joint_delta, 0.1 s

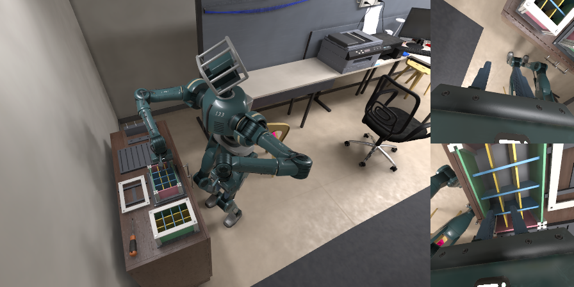R joints 98 27 -111 105 93 -72 6, 419 -78 925, 0 0 -100, 94 -34 0, 32. L joints 138 75 -125 122 -74 94 -136, 349 330 1078, 0 0 -100, 0 -100 0, 44. Torso joints 418. Base. Camera 741 727 1975, -46 -52 -72, -75 67 -1

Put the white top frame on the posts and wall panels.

R495494499395529495397504 B500500500
